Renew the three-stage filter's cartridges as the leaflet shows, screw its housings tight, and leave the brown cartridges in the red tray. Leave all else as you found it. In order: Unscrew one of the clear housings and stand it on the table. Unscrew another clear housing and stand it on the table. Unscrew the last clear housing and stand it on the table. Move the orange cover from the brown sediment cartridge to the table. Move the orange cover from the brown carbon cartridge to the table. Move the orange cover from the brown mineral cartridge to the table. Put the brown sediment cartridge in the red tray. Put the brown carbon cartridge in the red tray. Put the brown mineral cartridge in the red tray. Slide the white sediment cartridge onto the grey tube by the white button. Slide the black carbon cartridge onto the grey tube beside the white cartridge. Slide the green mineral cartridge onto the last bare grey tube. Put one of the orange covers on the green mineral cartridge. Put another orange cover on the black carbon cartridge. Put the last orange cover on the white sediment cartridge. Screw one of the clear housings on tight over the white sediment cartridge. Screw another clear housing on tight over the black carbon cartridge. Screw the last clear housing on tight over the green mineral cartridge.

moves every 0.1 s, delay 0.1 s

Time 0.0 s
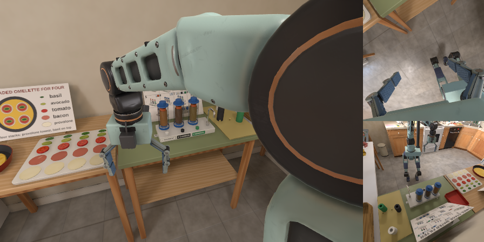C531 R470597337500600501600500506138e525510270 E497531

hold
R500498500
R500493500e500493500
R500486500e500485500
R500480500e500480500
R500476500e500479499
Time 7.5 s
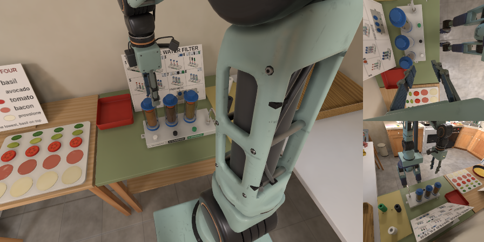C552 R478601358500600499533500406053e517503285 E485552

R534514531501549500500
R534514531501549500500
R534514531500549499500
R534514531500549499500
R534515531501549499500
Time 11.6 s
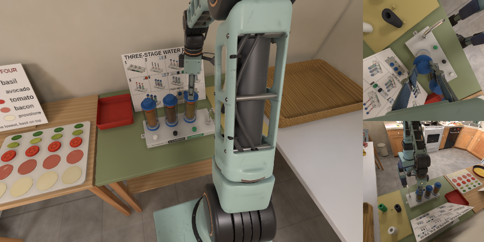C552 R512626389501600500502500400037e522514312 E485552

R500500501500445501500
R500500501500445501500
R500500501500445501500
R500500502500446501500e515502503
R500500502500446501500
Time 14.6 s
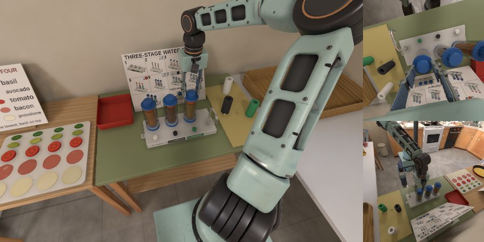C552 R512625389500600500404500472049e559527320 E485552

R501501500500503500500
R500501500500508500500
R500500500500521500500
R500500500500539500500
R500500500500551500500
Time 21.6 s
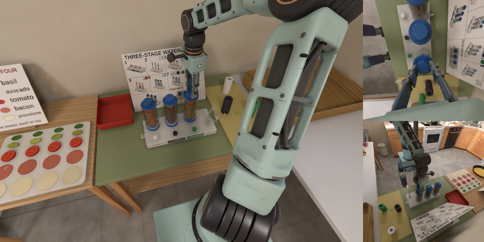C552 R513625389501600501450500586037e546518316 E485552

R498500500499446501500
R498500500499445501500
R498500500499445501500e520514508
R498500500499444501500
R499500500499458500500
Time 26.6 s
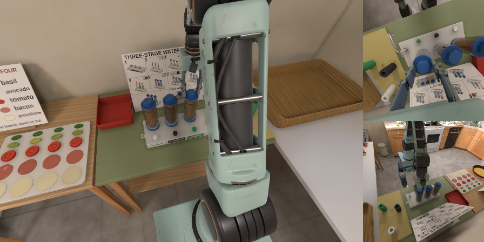C552 R512624389500600500402500479050e514514310 E485552

hold
R500500500
hold
hold
R499500500500499500500
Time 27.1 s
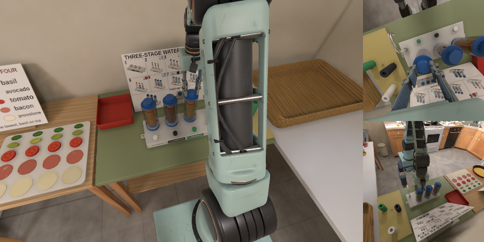C552 R512624389500600500402500480037e514514310 E485552

R499500500500494500500
R499500500500486500500
R499500500500470500500e509499501
R499500500500454500500
R500499500500447500500
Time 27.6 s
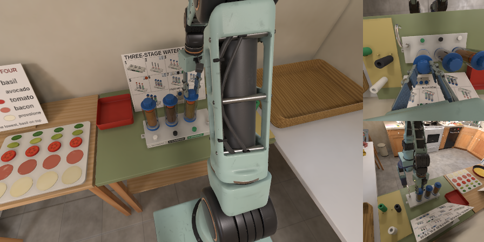C552 R512624389500600500415500448037e516513311 E485552

R500499500500446500500
R500499500500445500500
R500499500500444500500
R500499501500445500500
R500499501500446501500
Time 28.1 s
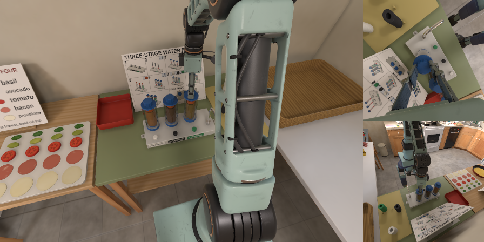C552 R512624388500600500502500400037e521513311 E485552

R500498501500445501500
R500498501500446501500e514501502
R500498501500446500500
R500498502500445501500
R500498502500445501500
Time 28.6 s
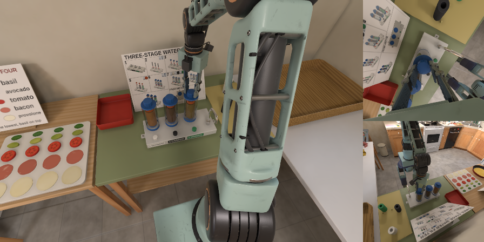C552 R512624388500600500587500451037e528513312 E485552

R499498502500445501500
R499498502501446501500
R499497502501445501500
R499497502500445501500e516503502
R499497502500445501500
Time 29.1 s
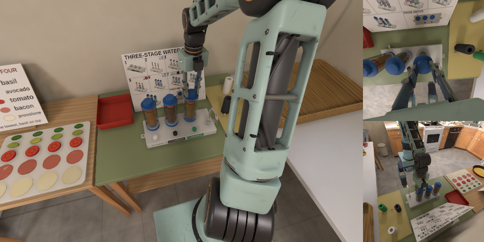C552 R513624388501600500586499551037e533514313 E485552

R498497502500445502500
R498497502500446502500
R498497501500445502500
R498496501499446502500
R498496501499445501500
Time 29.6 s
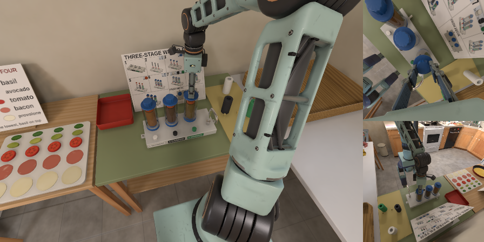C552 R513624388501600501500499600037e541516314 E485552

R498496501499445501500e519508506
R498496501499445501500
R498496501499445501500
R498496500499445500500
R498495500499446500500
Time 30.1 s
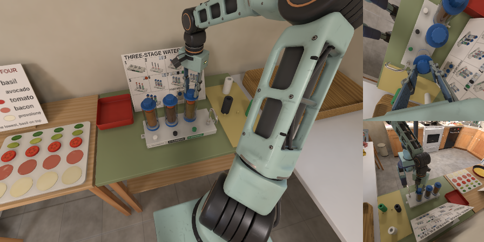C552 R513624388500600501413500550037e550520316 E485552

R498495500500446500500
R499495500500449500500
R499495500500469500500
R500498499500489500500
hold
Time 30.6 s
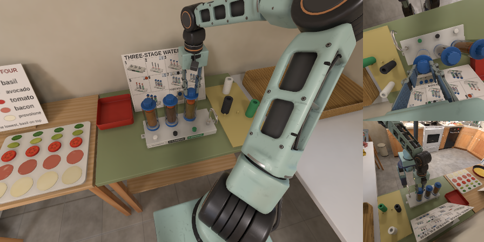C552 R512623389500600501404501473037e557525318 E485552

hold
R500489500
R500477500500503500500e500496494
R500465500500519500500e494489489
R501457500500536500500
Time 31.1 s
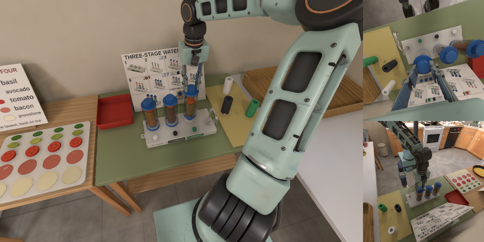C552 R512616389500600501403500477037e558524317 E485552

R500452500500546500500
R500453499499550500500
R500454499499551500500
R501456495500552499500
R505467480500553499500
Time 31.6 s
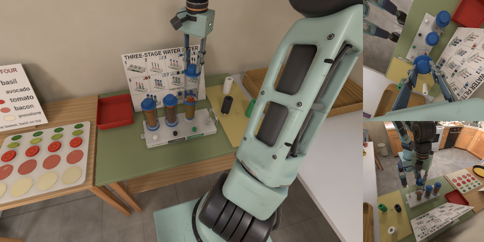C552 R513591388499600500422500563037e547514308 E485552

R509482466500553499500
R510503461500552499500
R510520463499553500500
R508531468499553500500
R507537473499553500500
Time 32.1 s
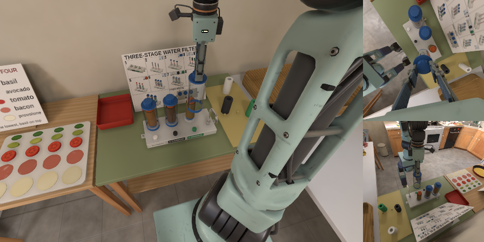C552 R516588372500600501501499600037e536503287 E485552

R506539475499552499500
R506538476499552499500
R507538475499553500500
R506538476500552500500
R505540479500552500500
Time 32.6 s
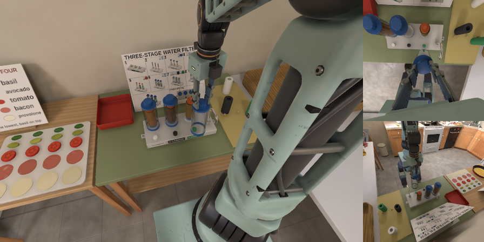C552 R520612357500600500590500543037e530501279 E485552

R504541482500550500500
R503538489499541500500e512504516
R502534494499532500500e515506522
R500524499500517500500
R499514500
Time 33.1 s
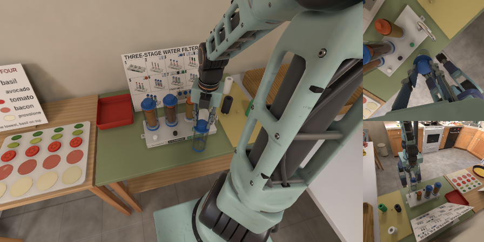C552 R522633350500600500595500469037e534503285 E485552

R500505500
hold
R500501500
hold
R500502500500500500517
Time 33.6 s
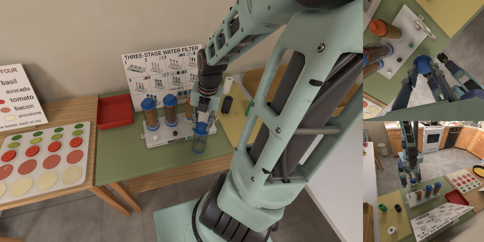C552 R522635350500600500595500468037e535504288 E485552

hold
hold
hold
hold
hold
R500486501500515500500
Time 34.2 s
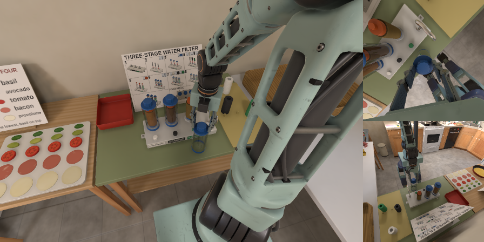C552 R522635350500600500595500468054e535504288 E485552

R498472502500530500500
R490467509500540500500
R481468519499548500500
R474474527499551500500
R469481531499552500500
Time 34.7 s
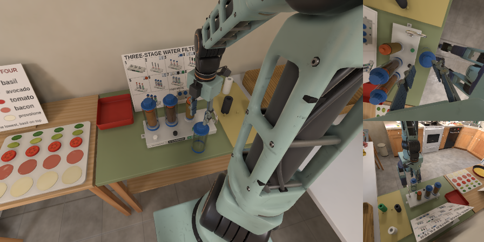C552 R518622354500600501562501421054e530502283 E485552

R467487532500551500500
R467490533500552499500
R466494534500552500500e496513534
R466499534501551500500e493514535
R470504530501546500500
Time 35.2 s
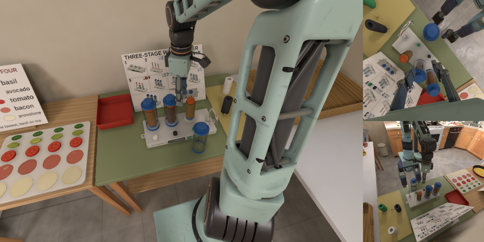C552 R500614372500600499468500405054e529507299 E485552

R474506524501539500500
R485506514501523500500
R495504505501508500500
hold
R500500500501500501500
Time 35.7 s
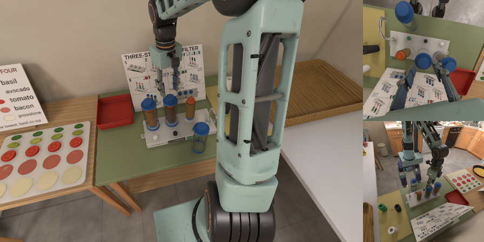C552 R489617383501600499422500438054e524512310 E485552

hold
hold
hold
R500510500
R500519500500499500500
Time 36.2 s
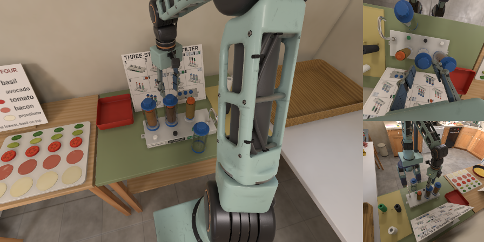C552 R489617383500600500422500438054e524512310 E485552

R500521500
R500518500500499500500
R500511500500499500500
hold
hold
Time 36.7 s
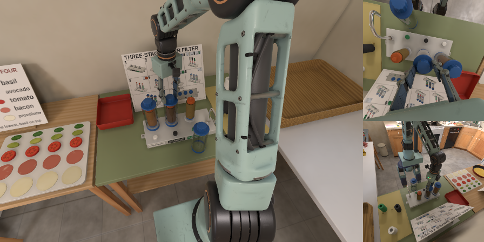C552 R489626383500600500423500436054e523514313 E485552

R500500500500500500473
hold
hold
hold
hold
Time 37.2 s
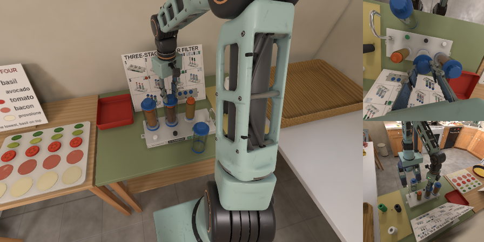C552 R489626383500600500423500436037e523515314 E485552

hold
hold
hold
R500500500500495500500
R500500500500487500500
R500500500500469500500
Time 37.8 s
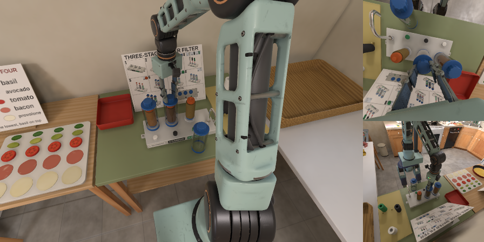C552 R489626383500600500424500435037e523515314 E485552

R500500500500452500500
R501500500500445500500
R501500501500445501500
R501500501500445501500e515505506
R501500502500446501500
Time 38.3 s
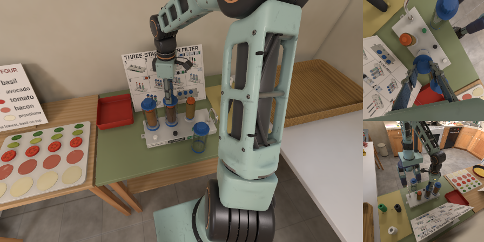C552 R489626383500600500498500400037e528515315 E485552

R501500502500445501500
R501500502500445500500e516507508
R501500503500445500500
R500500503500446501500
R500500503500445501500e516509509
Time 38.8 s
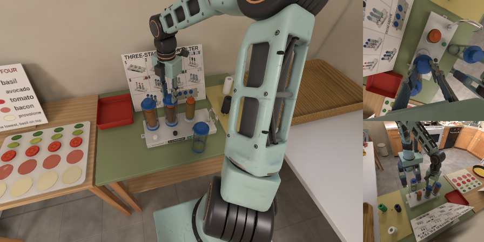C552 R489626382500600500585500447037e536518319 E485552

R500500504500445501500
R499500504500445501500e517511509
R499500504501445501500e518512509
R499500504501445501500e518513509
R498500503500445502500e518514509
